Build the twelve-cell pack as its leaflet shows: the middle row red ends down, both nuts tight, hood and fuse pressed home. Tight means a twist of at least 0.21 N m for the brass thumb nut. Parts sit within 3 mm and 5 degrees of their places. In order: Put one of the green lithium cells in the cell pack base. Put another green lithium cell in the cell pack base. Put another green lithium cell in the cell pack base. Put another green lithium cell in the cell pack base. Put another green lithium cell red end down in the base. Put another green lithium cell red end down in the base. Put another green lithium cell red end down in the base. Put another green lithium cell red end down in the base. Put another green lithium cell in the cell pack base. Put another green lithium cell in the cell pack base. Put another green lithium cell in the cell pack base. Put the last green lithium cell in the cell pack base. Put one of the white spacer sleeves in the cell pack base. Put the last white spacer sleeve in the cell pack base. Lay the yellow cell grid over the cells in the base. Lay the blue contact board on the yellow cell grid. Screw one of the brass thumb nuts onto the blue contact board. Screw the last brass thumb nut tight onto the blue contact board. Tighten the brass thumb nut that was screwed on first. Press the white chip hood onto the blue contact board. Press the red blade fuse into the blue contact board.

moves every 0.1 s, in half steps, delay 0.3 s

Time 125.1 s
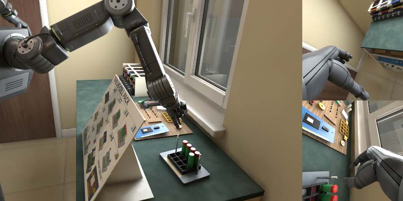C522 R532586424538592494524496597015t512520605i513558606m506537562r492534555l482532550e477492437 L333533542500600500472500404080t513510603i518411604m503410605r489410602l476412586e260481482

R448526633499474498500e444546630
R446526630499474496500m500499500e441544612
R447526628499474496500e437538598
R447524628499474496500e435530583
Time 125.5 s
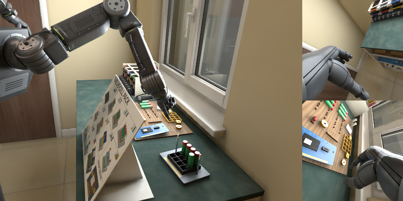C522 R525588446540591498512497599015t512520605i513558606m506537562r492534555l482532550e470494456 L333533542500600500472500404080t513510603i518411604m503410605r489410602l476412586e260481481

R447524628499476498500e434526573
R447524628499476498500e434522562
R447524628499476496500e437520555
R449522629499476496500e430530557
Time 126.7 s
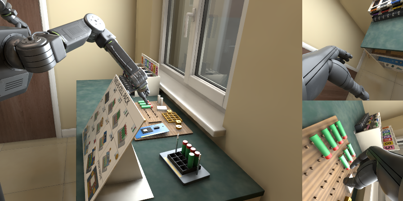C522 R500602510545589513472500596015t512520605i513558606m506536562r492534555l482532550e437511491 L332533542500600500472500404080t513510603i518411604m503410605r489410602l476412586e260481481

hold
hold
hold
hold
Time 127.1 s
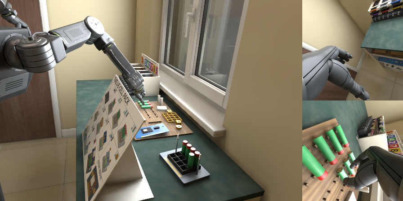C522 R496608521545588514469501595015t512520605i513558606m506536562r492534555l482532550e436514492 L333533542500600500472500404080t513510603i518411604m503410605r489410602l476412586e260481481

hold
hold
R502500499
hold
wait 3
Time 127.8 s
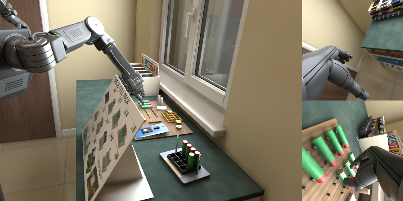C522 R495608522545588514468500595015t512520605i513558606m506536562r492534555l482532550e436514492 L332533542500600500472500404080t513510603i518411604m503410605r489410602l476412586e260481481

R502512499500502500500e496520505
R502526499e496532507
R502534499
R501534498502502501500
R501524498
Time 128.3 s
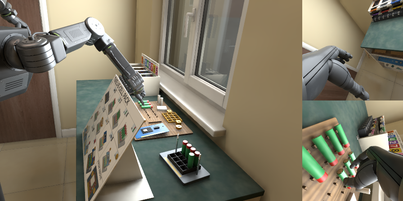C522 R496609522545588514469500595015t512520605i513558606m506536562r492534555l482532550e436515492 L332533542500600500472500404080t513510603i518411604m503410605r489410602l476412586e260481481

hold
Ri499502500
hold
Ri499503500
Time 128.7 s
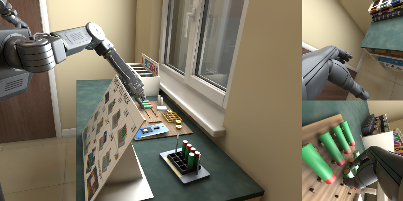C522 R496614522545588514470500595014t512520605i513556605m506536562r492534555l482532550e436520493 L333533542500600500472500404080t513510603i518411604m503410605r489410602l476412586e260481481

Rt501501499
Ri500499500
Rt501501500i500497501
Rt501500500
Rt500501500i500499500
Rt500504500i500498499m500500499r500500499
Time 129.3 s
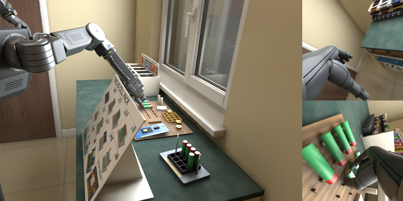C522 R496614522545588514470500595013t512520604i513556605m506536562r492534555l482532550e436521493 L332533542500600500472500404080t513510603i518411604m503410605r489410602l476412586e260481481

Rm500500498r500500498l501501499
Rt500506499i500496499l501501498
Rt500505499m500500498r500500498
hold
R501500498r500501499
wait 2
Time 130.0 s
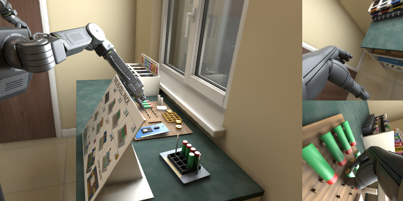C522 R496615522545588514470500595012t513521605i513554605m506536559r492534553l482533548e436521493 L332533542500600500472500404080t513510603i518411604m503410605r489410602l476412586e260481481

hold
R501498498
R501496498
R502492499
R504488499
R506482500
R508476500
R512468503t500502500i500498500
R515464504m499500499l500500499
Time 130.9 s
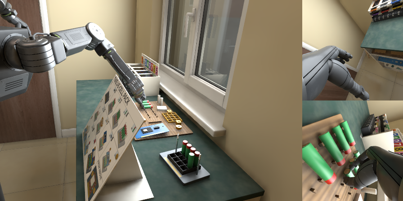C522 R496614522545588514470500595010t513522604i513553605m506536559r492535552l482533548e436520493 L332533542500600500472500404080t513510603i518411604m503410605r489410602l476412586e260481481

R519464505t500502501i500498501m499500503r500499503l500499503
R526466505t500503501i500497501
R529468506t500504500i501496500l500500502
R531474509t500506500i501494500
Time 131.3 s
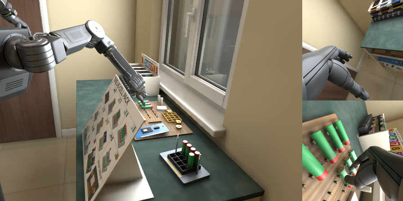C522 R497610523544588514470500595005t513525604i513550605m506536559r492535552l482533548e436518493 L333533542500600500472500404080t513510603i518411604m503410605r489410602l476412586e260481481

R521482506t500506500i501495500
Rt500505500
Rt500505500
Rt500505498i500495498m500500499r500500499
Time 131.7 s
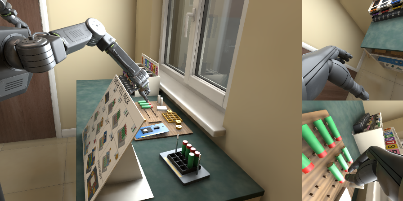C522 R502605524544588514470500595000t513530605i514546606m505536562r492534555l482533550e438516492 L333533542500600500472500404080t513510603i518411604m503410605r489410602l476412586e260481481

R499498498t500505498l500500499
R484502491t500501499i500499500
R465508486t500495499i499509501e484490504
R453518482500498500500t500490499i498516501m500500501r500500501l500500501e482494505
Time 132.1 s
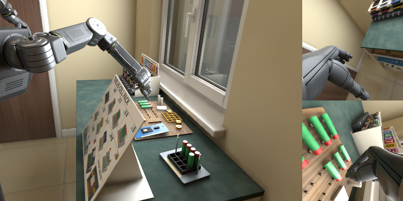C522 R503603525544588514470500595000t513533605i514543605m505536562r492534555l482533550e438515492 L333533542500600500472500404080t513510603i518411604m503410605r489410602l476412586e260481481

R455528483t500489500i498518501e491494502
R468526487i499510499
hold
Ri500501499
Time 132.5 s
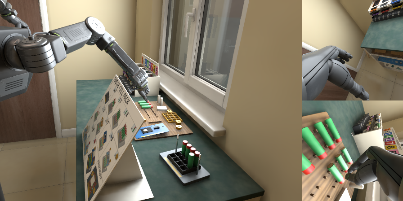C522 R500604523545588514470500595000t512530604i514545606m505536561r492533554l482533549e436514492 L333533542500600500472500404080t513510603i518411604m503410605r489410602l476412586e260481481

hold
hold
hold
R500514500
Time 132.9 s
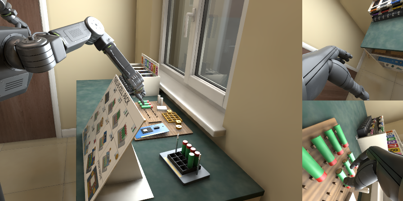C522 R496608522545588515469500595014t512520605i513557605m505536562r492533555l482533550e436514492 L333533542500600500472500404080t513510603i518411604m503410605r489410602l476412586e260481481

R500528500
R501536498
R499536498
R499524498
hold
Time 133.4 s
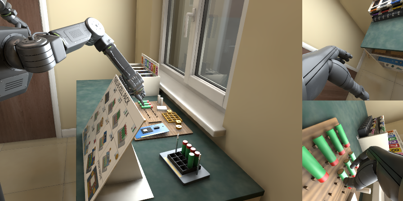C522 R496610522544588515469500595015t512520605i513558605m505536562r492534555l482533550e436516492 L332533542500600500472500404080t513510603i518411604m503410605r489410602l476412586e260481481

hold
hold
hold
hold
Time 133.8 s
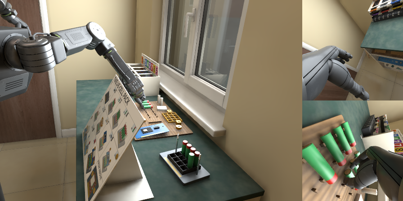C522 R495614522544588515469500595014t512520605i513557605m505536562r492533555l482533550e437520493 L333533542500600500472500404080t513510603i518411604m503410605r489410602l476412586e260481481

Rt500504500i500499501
Rt500506500i500497501
Rt500506500i500495500
Rt500500499i501493500
Ri501493499
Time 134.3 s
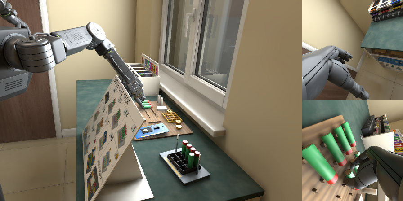C522 R495614522544588515469500595014t512520605i513557605m505536562r492533555l482533550e437520493 L332533542500600500472500404080t513510603i518411604m503410605r489410602l476412586e260481481

Rt500506499i500496499l500500499
Rm500500498r500501498
Rr500500498l500500498
Rm500500498r500500498
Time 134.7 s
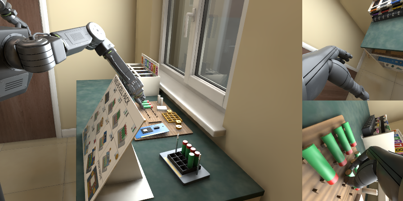C522 R495615522544588515469500595009t513522604i513551606m505536562r492534555l482533550e437520493 L332533542500600500472500404080t513510603i518411604m503410605r489410602l476412586e260481481

Ri501497499m500500498
Rr500501499l501500499
hold
hold
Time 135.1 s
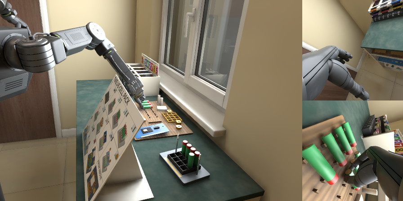C522 R495615522544588515469500595007t513524605i513552606m505536560r492534554l482533548e437520493 L332533542500600500472500404080t513510603i518411604m503410605r489410602l476412586e260481481

hold
R501498498
R502496499
R502492499
R504488499
R506482500
R508474502
R512468503
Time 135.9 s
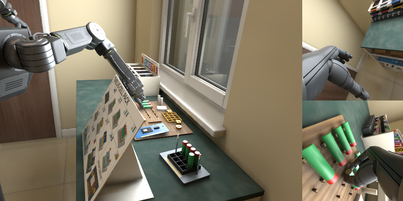C522 R495614522544588514469500595007t514525605i514552605m505537559r492535552l482533547e437520493 L332533542500600500472500404080t513510603i518411604m503410605r489410602l476412586e260481481

R515466504e494490500
R522464504
R526466505
R529468506
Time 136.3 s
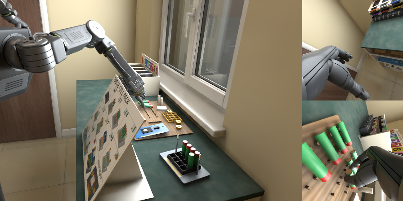C522 R496611522544588515469500595007t513525605i514552605m505537559r492535552l482533547e436517493 L333533542500600500472500404080t513510603i518411604m503410605r489410602l476412586e260481481

R531472509
R531474509501502498500
R521472506503506490500
R510466503505510483500e484474499
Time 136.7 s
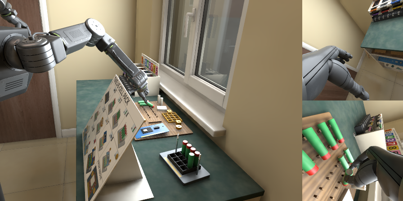C522 R500606523544588515469500595007t513525605i514552605m505537559r492535552l482533547e437516492 L332533542500600500472500404080t513510603i518411604m503410605r489410602l476412586e260481481

R500464500506514479500e478460498
R497464497506514479500e480458496
R497474497502510484500e487470496
R499486498
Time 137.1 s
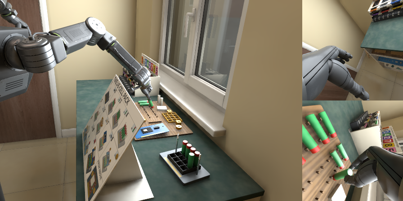C522 R505601525548587514471500596007t513525605i514552605m505537559r492535552l482533547e437514492 L333533542500600500472500404080t513510603i518411604m503410605r489410602l476412586e260481481

hold
hold
hold
hold
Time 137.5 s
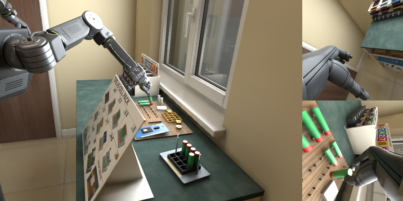C522 R504597525557581513477500597007t513525605i514552606m505537559r492535552l482533547e434509491 L332533542500600500472500404080t513510603i518411604m503410605r489410602l476412586e260481481

R505474476501504502500t500505499i500495499m500500499r499500499
R514452452501510504500l500501499
R522434421500516508500
R530432396499518510500m500500499r500500499e505454481
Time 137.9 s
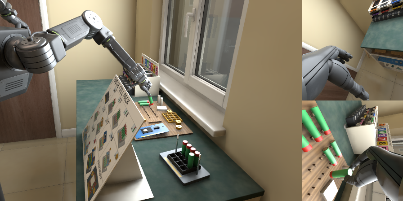C522 R505596525557581513478501597007t513525605i513552606m505537559r492535552l482533547e434508491 L333533542500600500472500404080t513510603i518411604m503410605r489410602l476412586e260481481

R534442379499520512500e508476488
R538456367501520513500e520486487
R541464362501520513500t500506498i501494498e538484477
R542470360501520511500i501493498m500500499r500500499l500500499e553478467
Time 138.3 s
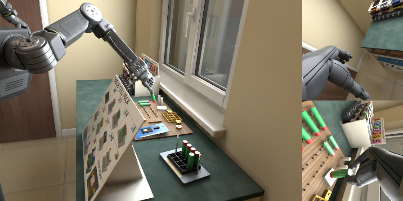C522 R508587512555583509485500599007t513525605i513552606m505537558r491535551l482534546e435501488 L332533542500600500472500404080t513510603i518411604m503410605r489410602l476412586e260481481

R540474358499520510500t500508498i501492498r500501499e561476459
R540478358499520510500t501509498m500500498r500501498l500500499e568474451
R540480358501520511500t501508498i501494498e573472440
R541484356501520511500e577478435
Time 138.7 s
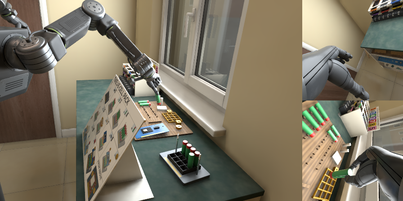C522 R514581491550587503496498600007t512525605i513552605m505537557r492535551l482534546e440498485 L333533542500600500472500404080t513510603i518411604m503410605r489410602l476412586e260481481

R539486355501518511500t501506499i501495499e575486432
R539490357501518511500m500500501r500500501e574494431
R539492357501518511500e573500427
R540494358502518509500i500493498l501500501e572490408
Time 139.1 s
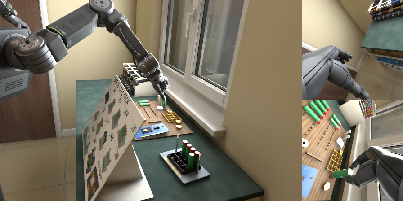C522 R521578468545589499507498600006t512526605i513552606m505537555r492535549l482534545e451494476 L333533542500600500472500404080t513510603i518411604m503410605r489410602l476412586e260481481

R541496356502518509500e570490399
R539498355502516509500e565490389
R539500357502516509500e558492383
R538500359502516509500t500507498i501493498e551500386
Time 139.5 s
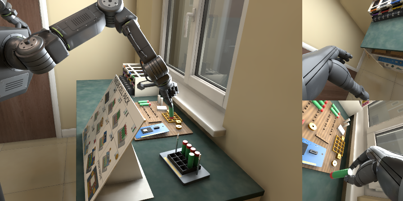C522 R528577446540592496517497599006t513526605i513552606m505537556r492535550l482534546e464493464 L333533542500600500472500404080t513510603i518411604m503410605r489410602l476412586e260481481

R537500363502518509500i501492498e543502385
R535502371502518509500t500508498r500500499l500500499e537514398
R528504385502518507500m500500499e530522417
R523504405500516506500e524522432
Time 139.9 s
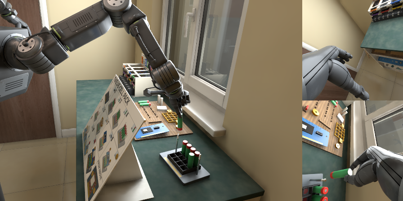C522 R533577426535594494524497597006t513526605i513552606m505537556r492535550l482534546e474491445 L333533541500600500472500404080t513510603i518411604m503410605r489410602l476412586e260481481

R514502437e513514454
R507500467
Rt500507498i501494498
R499496496501502498500t501506498i501495498
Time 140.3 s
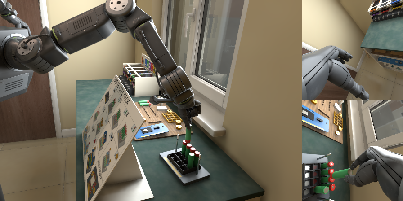C522 R539578405529595492534497594006t512526605i513552606m505537555r492535549l482534545e479494430 L333533541500600500472500404080t513510603i518411604m503410605r489410602l476412586e260481481

Rm500500501r500500501
Ri501494498l500500501
R497502497502500501500
R497524497505500505500
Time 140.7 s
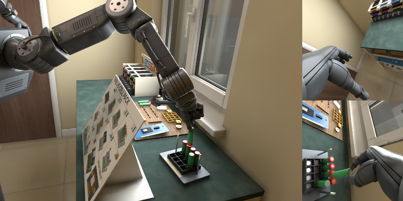C522 R540578403529595492536498593006t512526605i513552606m505537555r492535549l482534545e480495427 L333533542500600500472500404080t513510603i518411604m503410605r489410602l476412586e260481481

R497548497508500509500
R499572498508500509500
R499584498
R499578498
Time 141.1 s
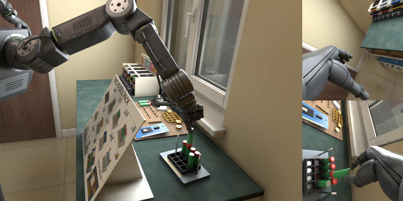C522 R540580403527596493536497593006t513526604i513552605m505537556r492535550l482534546e480495426 L333533542500600500472500404080t513510603i518411604m503410605r489410602l476412586e260481481

R498566499
R498552499
R496544499i501493498m500500501
R496530499t500507498i501492498
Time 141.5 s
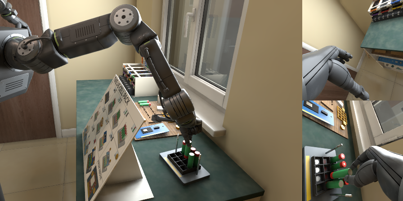C522 R540592402524597496536495593006t513526604i513552605m505537556r492535550l482534546e484503422 L333533541500600500472500404080t513510603i518411604m503410605r489410602l476412586e260481481

Rt500506499i501494499
hold
hold
hold
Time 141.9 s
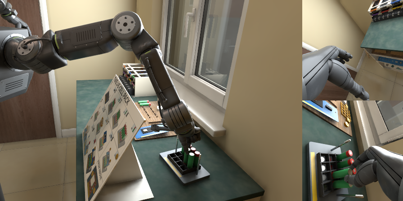C522 R540600402524597496536495593006t512526604i513552605m505537557r492535550l482534546e485507419 L333533542500600500472500404080t513510603i518411604m503410605r489410602l476412586e260481481

hold
hold
R496496499
hold
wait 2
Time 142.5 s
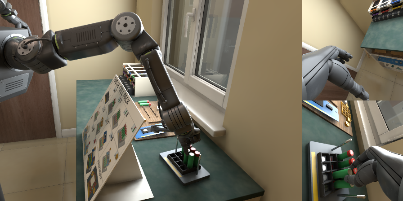C522 R540600403524597496536495593006t512526605i513552606m505537557r492535550l482534546e485508419 L333533542500600500472500404080t513510603i518411604m503410605r489410602l476412586e260481481

R497498497t500504499i500495499
Rt500501500i500498500
Rt500499500i500501500
Rt500499500i500501500
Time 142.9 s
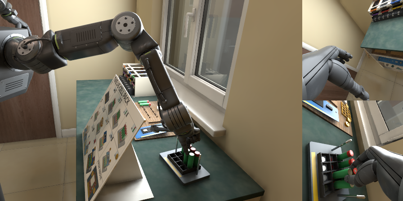C522 R540600403524597496536495593006t512526605i513552606m505537557r492535550l482534546e485508419 L333533542500600500472500404080t513510603i518411604m503410605r489410602l476412586e260481481

Rt500498500i500502500
Rt500498500i500503500
Rt500496500i500505500m500500501r500500501l500500501
Ri500504499m500500502r500499502l500499502
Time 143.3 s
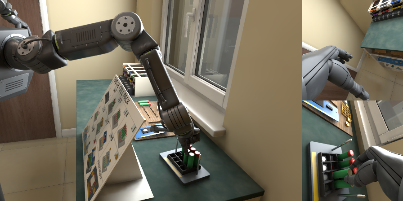C522 R539600402524597496536495593009t512524605i513554606m505537557r492535550l482534546e485508419 L333533542500600500472500404080t513510603i518411604m503410605r489410602l476412586e260481481

Rt501499499i500502499m500499503r500498503
Rm500499503r500499503l501499502
R496486499m500500502
R496456499i499500500m500500502r500500502l500500501e491472510
